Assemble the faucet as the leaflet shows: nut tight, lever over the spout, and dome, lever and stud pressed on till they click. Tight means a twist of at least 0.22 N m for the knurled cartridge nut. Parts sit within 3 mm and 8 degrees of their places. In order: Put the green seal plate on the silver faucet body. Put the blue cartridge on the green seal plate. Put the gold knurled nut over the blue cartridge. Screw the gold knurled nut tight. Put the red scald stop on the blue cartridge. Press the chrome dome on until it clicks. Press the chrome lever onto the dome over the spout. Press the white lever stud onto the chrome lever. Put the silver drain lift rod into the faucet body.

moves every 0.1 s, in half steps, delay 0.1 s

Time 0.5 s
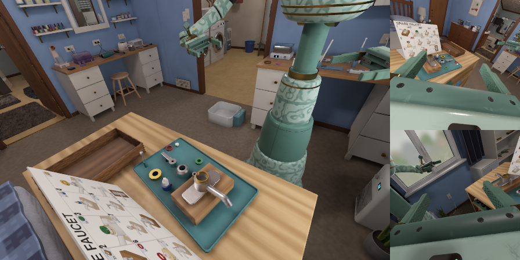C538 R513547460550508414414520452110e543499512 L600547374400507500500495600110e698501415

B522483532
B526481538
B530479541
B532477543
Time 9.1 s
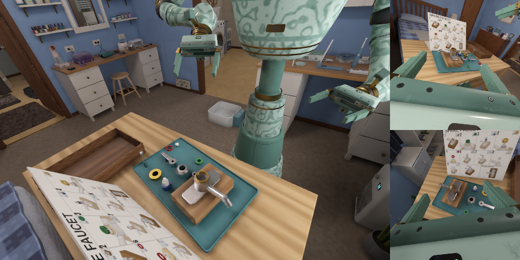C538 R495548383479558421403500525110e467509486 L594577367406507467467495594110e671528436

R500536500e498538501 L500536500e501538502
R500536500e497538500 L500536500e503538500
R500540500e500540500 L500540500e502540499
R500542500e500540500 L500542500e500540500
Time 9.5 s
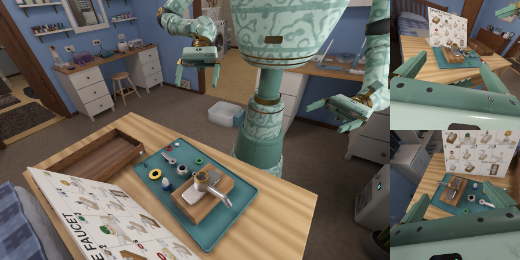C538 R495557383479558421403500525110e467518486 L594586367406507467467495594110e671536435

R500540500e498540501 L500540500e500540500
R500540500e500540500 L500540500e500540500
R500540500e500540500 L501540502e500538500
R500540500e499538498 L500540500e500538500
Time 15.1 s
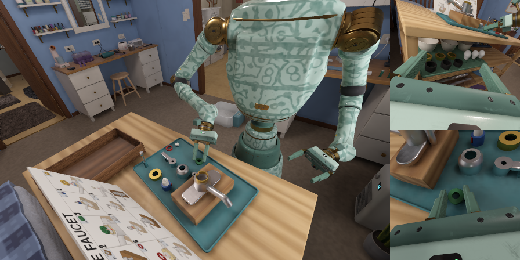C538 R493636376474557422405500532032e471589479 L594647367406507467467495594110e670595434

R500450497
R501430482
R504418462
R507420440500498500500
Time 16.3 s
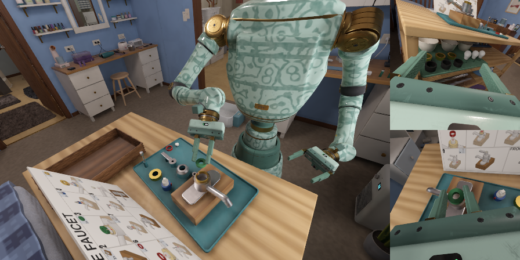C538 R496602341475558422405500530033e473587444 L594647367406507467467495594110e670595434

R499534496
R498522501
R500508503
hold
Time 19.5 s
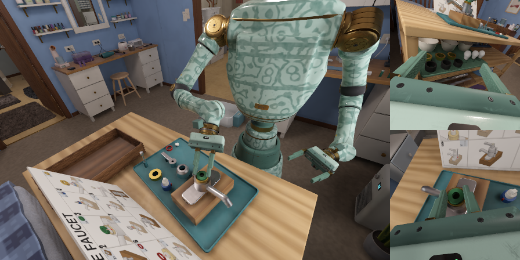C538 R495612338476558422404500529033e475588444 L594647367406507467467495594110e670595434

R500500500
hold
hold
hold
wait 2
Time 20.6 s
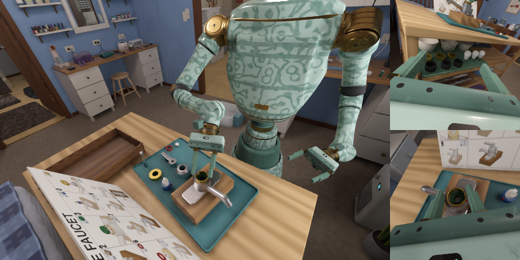C538 R495612338476558422404500529045e475588444 L594647367406507467467495594110e670595434

R501478514500502497500
R498468524503508488500
R484478525510520470500
R467494520517532457500
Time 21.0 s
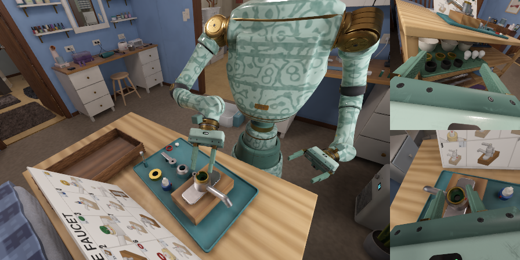C538 R495608341477560423405504532045e474588445 L594647367406507467467495594110e670595434

R460508513521540451500
R458516507521544451497
R458518507520546454500
R458518507523546457500
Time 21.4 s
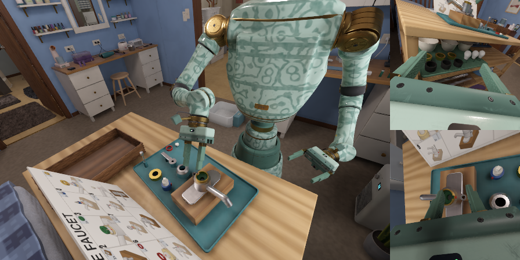C538 R487609344481577439424528559042e475588443 L594647367406507467467495594110e670595434

R458518507525548461500
R458518507526552465500
R457518510527554469500
R457516510527554472497
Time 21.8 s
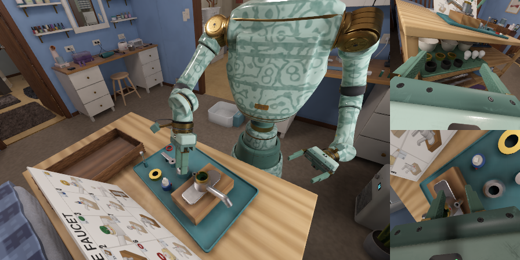C538 R478613346488591460463533587042e477586436 L594647367406507467467495594110e670595434

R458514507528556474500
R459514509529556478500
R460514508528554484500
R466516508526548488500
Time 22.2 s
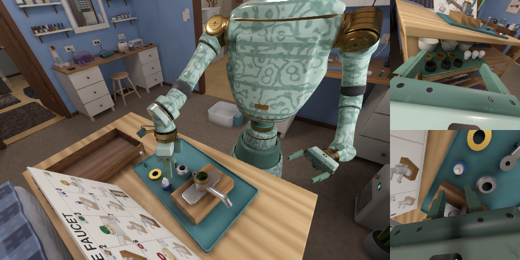C538 R468617348496599485509516598039e478580426 L594647367406507467467495594110e670595434

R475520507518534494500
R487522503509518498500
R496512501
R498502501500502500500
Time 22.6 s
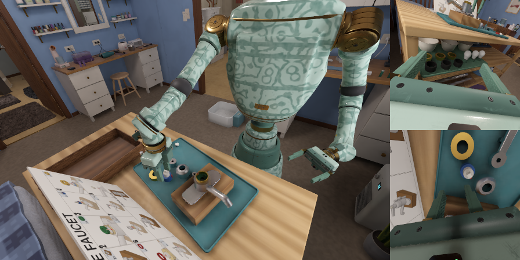C538 R463621349500600499535501593039e480574419 L594647367406507467467495594110e670595434

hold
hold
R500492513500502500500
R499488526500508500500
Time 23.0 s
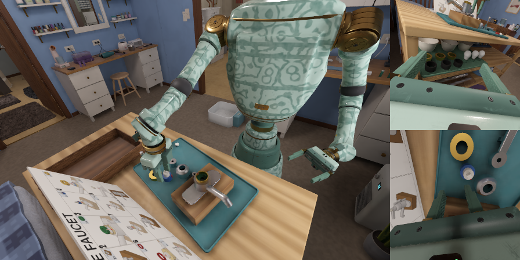C538 R462622349500600500536500593039e480574419 L594647367406507467467495594110e670595434

R498490537500512500500
R496494541500514500500e493526533
R497504530502512499500
R499514516502506499500
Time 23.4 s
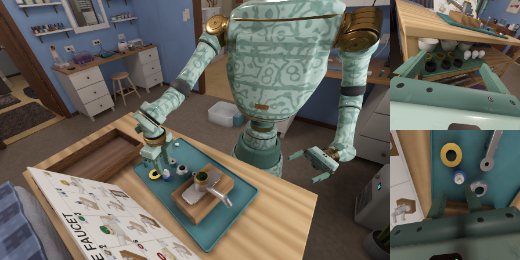C538 R462620356500600499544501590039e477579426 L594647367406507467467495594110e670595434

R500512507
hold
hold
R500512500
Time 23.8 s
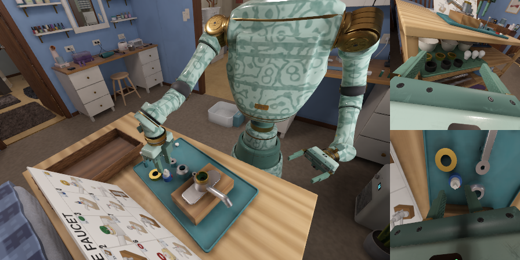C538 R462622358500600500546500589039e477580428 L594647367406507467467495594110e670595434

R498526501500502500500
R498534501
R500534503501500502500
R500530503
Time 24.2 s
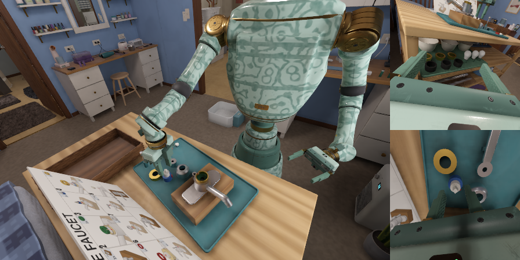C538 R461627358500600500547500588039e478581428 L594647367406507467467495594110e670595434

R498524501
R498514501
hold
hold
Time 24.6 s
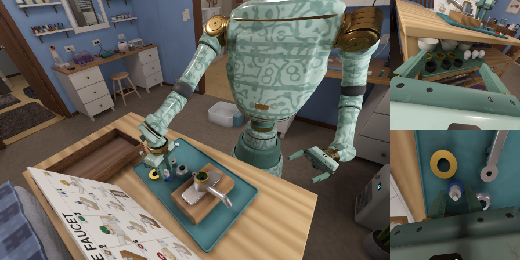C538 R461632359500600501547500588039e479582428 L594647367406507467467495594110e670595434

hold
R500500500500500500478
hold
hold
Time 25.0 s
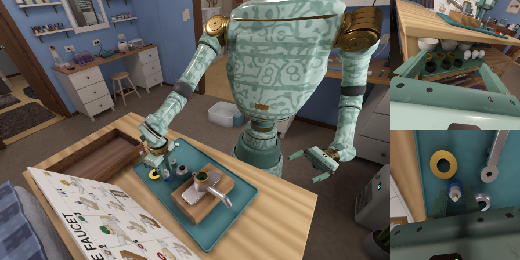C538 R461632359500600501547500588022e479582428 L594647367406507467467495594110e670595434

hold
hold
R500498500500500500493
R500498500500500500504
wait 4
R501476502
R503450500500496500500
R509426496500482500500
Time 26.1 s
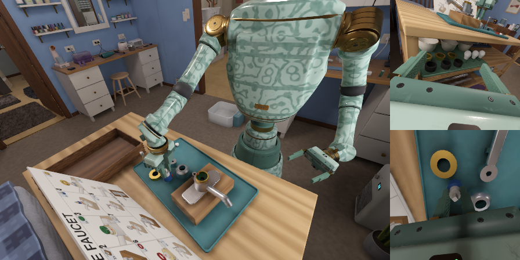C538 R461630359499600500547500588021e479582428 L594647367406507467467495594110e670595434

R520412490500464500500
R529424485502446499500
R535442480502432499500
R537460479500428500500e491472482
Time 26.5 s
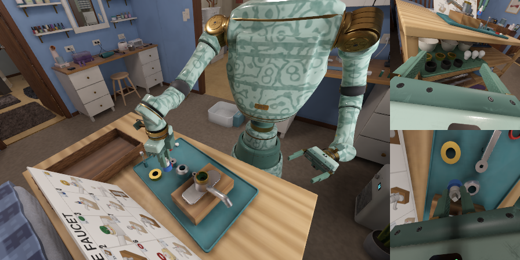C538 R465614357499600500522500597021e477578425 L594647367406507467467495594110e670595434

R538470481500428500500e485470487
R537478482499430498500e496480485
R537480482499428498500e502482483
R537482482500428500500e504482482
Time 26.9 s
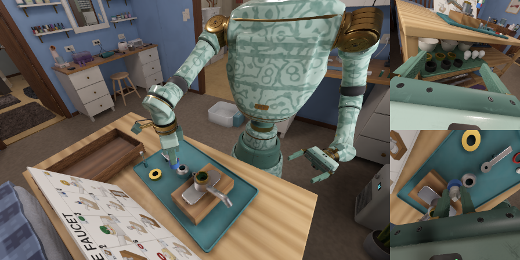C538 R473607352500600500467500595021e475572421 L594647367406507467467495594110e670595434

R537482479500430500500e510484480
R537484479500430500500e507482480
R538482481497428500500e510484480
R537482482499428498500
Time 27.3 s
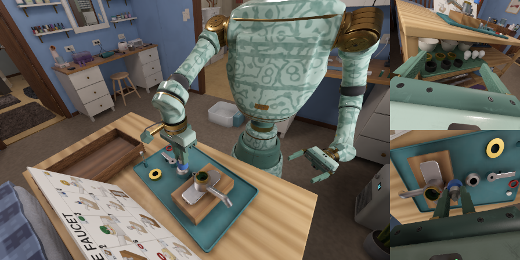C538 R482603348500600500422500563021e477568417 L594647367406507467467495594110e670595434

R537480482500430500500e514484479
R538482481498430501500e513484477
R535484480498430501500e514482479
R534492482500434500500e515486481
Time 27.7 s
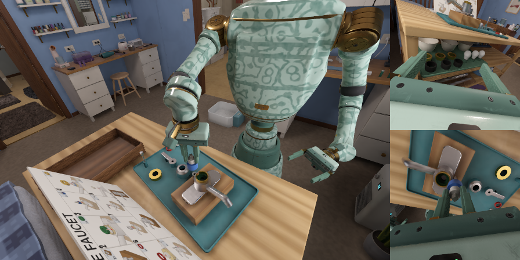C538 R490599343500600499401500513021e480565412 L594647367406507467467495594110e670595434

R529500485500442500500
R520518490500462500500
R509528496497482500500
R503520500497494500500
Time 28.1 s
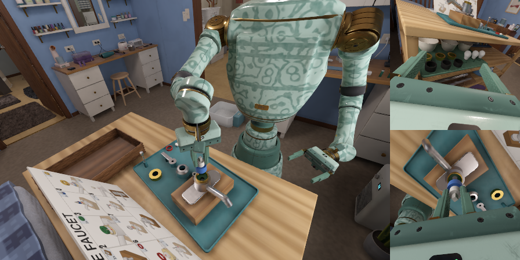C538 R496600340500600500404500471021e485564408 L594647367406507467467495594110e670595434

hold
R500500500
R500500500
hold
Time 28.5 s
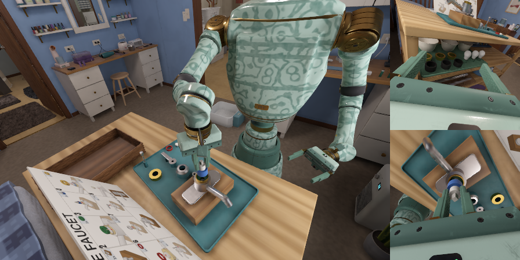C538 R496603340500600499405500468021e485566409 L594647367406507467467495594110e670595434

R497498500503498500500
R496500498
R499504498
R500508500
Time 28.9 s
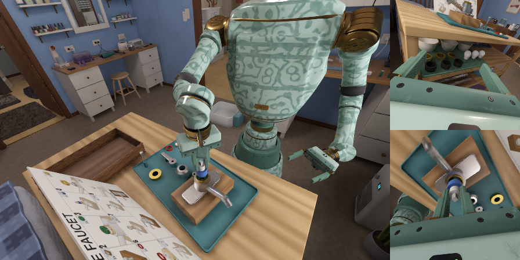C538 R496603339500600500405500467021e486565408 L594647367406507467467495594110e670595434

R501508502
R501510502
R500510500
R500506500
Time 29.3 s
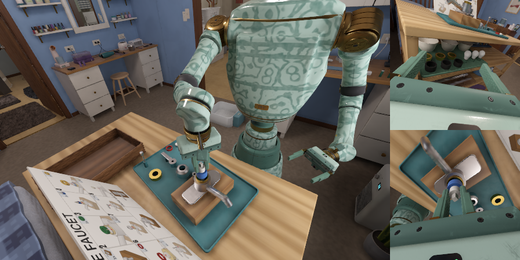C538 R496605339500600500405500467021e486567409 L594647367406507467467495594110e670595434

R500506500
R500506500
R501508502
R501510502
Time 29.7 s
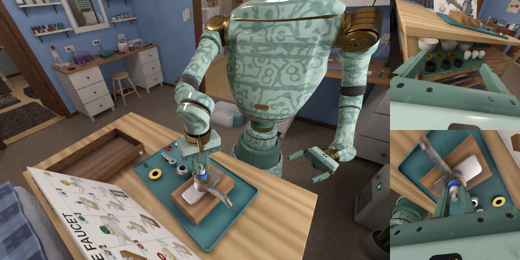C538 R496607339500600500405500467021e487567409 L594647367406507467467495594110e670595434

R500512500
R500510500
R500510500
R500510500
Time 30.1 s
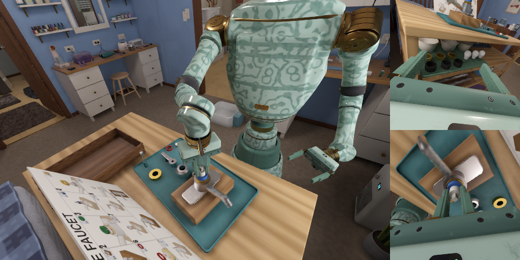C538 R496609339500600500405500467021e487569409 L594647367406507467467495594110e670595434

R500508500
R500504500
R500500500
hold
hold
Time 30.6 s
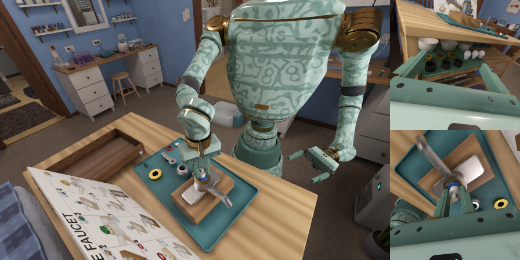C538 R496611339500600500405500467021e488569409 L594647367406507467467495594110e670595434

hold
hold
hold
R500500500500500500512
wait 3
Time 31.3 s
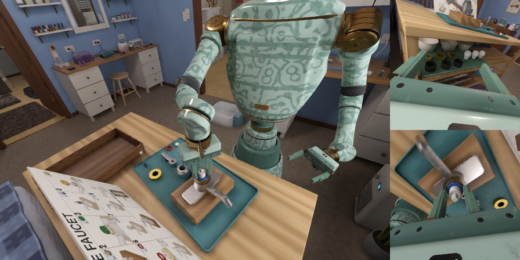C538 R496611339500600500405500467033e488569409 L594647367406507467467495594110e670595434

R501490502
R500470503
R494450505500508500503
R480438510500524500500
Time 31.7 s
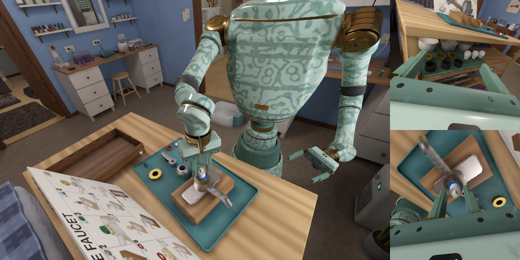C538 R496606339500600500405500468035e487568409 L594647367406507467467495594110e670595434

R463444518500540500505
R448478524500556500500
R439514529500566500504
R437534530502570499500
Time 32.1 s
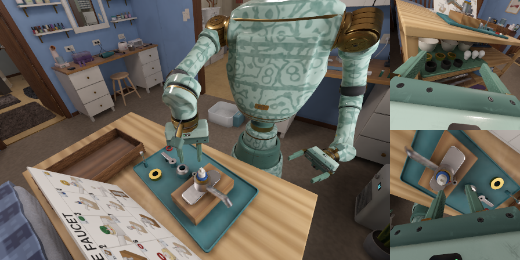C538 R487599344500600499400500503045e479563412 L594647367406507467467495594110e670595434

R437542530502570499505
R437546530500568500500
R437546530500568500504
R437546530500568500500
